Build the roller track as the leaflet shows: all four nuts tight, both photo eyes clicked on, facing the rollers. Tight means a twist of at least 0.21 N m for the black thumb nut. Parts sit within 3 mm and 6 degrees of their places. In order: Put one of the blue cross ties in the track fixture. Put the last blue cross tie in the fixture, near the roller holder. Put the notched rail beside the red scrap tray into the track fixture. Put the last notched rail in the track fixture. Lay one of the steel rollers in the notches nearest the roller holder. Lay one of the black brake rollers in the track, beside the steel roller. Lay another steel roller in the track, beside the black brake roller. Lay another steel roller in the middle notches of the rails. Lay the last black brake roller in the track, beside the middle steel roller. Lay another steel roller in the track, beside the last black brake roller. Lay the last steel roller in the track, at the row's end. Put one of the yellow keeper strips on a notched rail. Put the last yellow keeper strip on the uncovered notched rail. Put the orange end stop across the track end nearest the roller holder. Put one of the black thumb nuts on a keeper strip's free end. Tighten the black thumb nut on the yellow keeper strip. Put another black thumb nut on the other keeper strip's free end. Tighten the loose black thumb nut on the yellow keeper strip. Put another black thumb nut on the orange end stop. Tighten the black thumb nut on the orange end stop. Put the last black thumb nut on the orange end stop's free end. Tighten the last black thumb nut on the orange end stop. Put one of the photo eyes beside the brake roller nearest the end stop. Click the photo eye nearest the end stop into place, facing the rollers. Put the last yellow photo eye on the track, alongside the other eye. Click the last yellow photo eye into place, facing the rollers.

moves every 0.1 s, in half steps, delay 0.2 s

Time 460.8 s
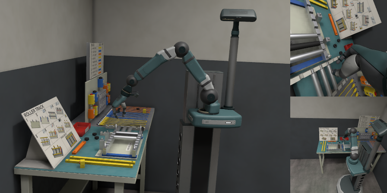C511 R466625714514596523407521469013t515528624i515566626m506543574e556517714

R489500552489532517500
R492502552488532516500
R491508549489530514500
R493522543490524512500
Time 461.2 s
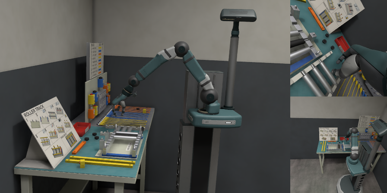C511 R463625724508599513401509490013t515528624i515566626m506543574e557517718

R493552531495516509500
R496574517496508505500
R499574507499504502500
R500556503
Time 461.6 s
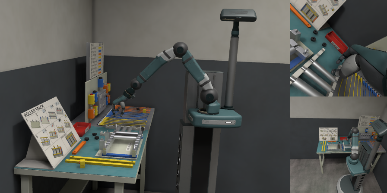C511 R461630731501600505400501508013t515528624i515566626m506543574e555519721

R502530501
hold
hold
hold
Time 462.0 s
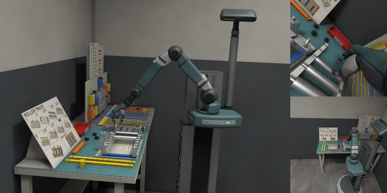C511 R461642732501600504400500510013t515528624i515566626m506543574e548524722

hold
R500528500
R501554498
R501556498
R500538500
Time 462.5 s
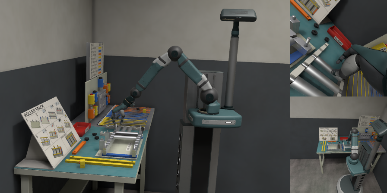C511 R461644732500600504400500509013t515528624i515566626m506543574e547525723

R500520500
R500512500
R500506500
hold
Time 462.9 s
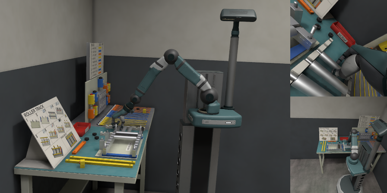C511 R461652732501600504400500509012t515528624i515566626m506543574e543530723

hold
Rt500504500i500494500
hold
Rt500504500
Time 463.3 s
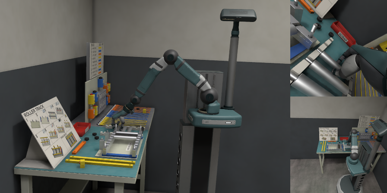C511 R461653732501600504400500509011t515528624i515566626m506543574e542530723

Rt500505499i501493498
Rt501510497i502487496m500500497
Rt502515495i503483494
Rm501500497
Rt502516495i503482494m500500497
Rm500500497
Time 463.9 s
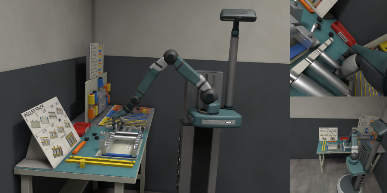C511 R461653732501600504400500509008t515531624i515563626m506543571e542530723

Rm500500497
hold
Rm500500497
hold
Rm500500497
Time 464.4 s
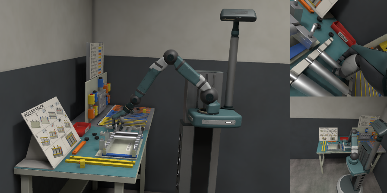C511 R461653733501600504400500509008t515531624i515563626m506544567e542530723

hold
R501494498
R501486498m500501499
R500468500
R500448500
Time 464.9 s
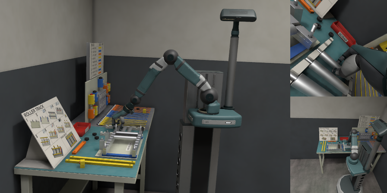C511 R461653732501600504400500509008t515531624i515563626m506544564e542530723

R500420500
R501402498500498500500
R502402491502494497500
R502418481504490495500
